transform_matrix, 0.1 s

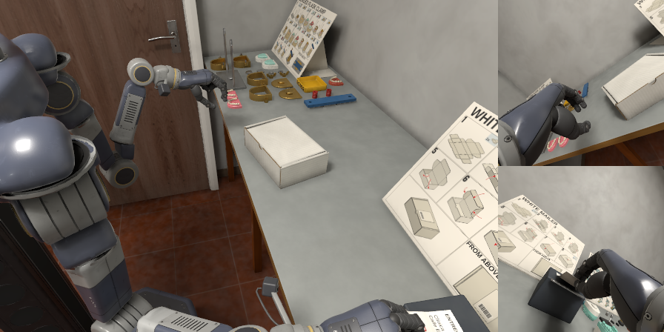R 459 -538 110, 77 -29 -57, 54 -21 82, 0, tips 15 41 124, 23 52 125, 7 51 125, -10 43 56, -22 42 51. L 494 215 147, 49 -7 -87, -86 11 -50, 26, tips 15 -26 125, 24 -67 125, 6 -67 125, -10 -40 66, -21 -39 60. Base. Camera 169 -624 598, 35 70 -62, 88 -47 -3
right matrix: 0.355 0.535 0.766 0.459 0.935 -0.205 -0.290 -0.538 0.002 0.819 -0.573 0.110; gripper: 0.000; thumb: 0.015 0.041 0.124; index: 0.023 0.052 0.125; middle: 0.007 0.051 0.125; ring: -0.010 0.043 0.056; little: -0.022 0.042 0.051
left matrix: -0.129 -0.859 0.495 0.494 -0.992 0.110 -0.067 0.215 0.003 -0.499 -0.866 0.147; gripper: 0.026; thumb: 0.015 -0.026 0.125; index: 0.024 -0.067 0.125; middle: 0.006 -0.067 0.125; ring: -0.010 -0.040 0.066; little: -0.021 -0.039 0.060
base: 0.000 0.000 0.000

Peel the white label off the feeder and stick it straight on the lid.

right matrix: 0.355 0.537 0.766 0.452 0.935 -0.205 -0.289 -0.535 0.001 0.819 -0.574 0.137; thumb: 0.017 0.051 0.120; index: 0.022 0.046 0.122; middle: 0.006 0.046 0.123; ring: -0.011 0.043 0.055
left matrix: -0.129 -0.860 0.494 0.495 -0.992 0.110 -0.068 0.215 0.004 -0.499 -0.867 0.147
